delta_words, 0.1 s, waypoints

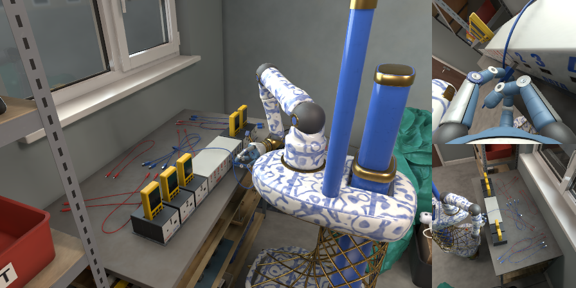R 68 689 1137, -82 10 -56, -9 95 30, 12, tips 0 -6 144, -18 -10 95, -4 16 146. Base. Camera 1501, -2 47 88, 100 4 0

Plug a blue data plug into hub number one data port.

R left 2 away 1 tipaway 0 close 2t500514491i500500500m509475489 B500500500
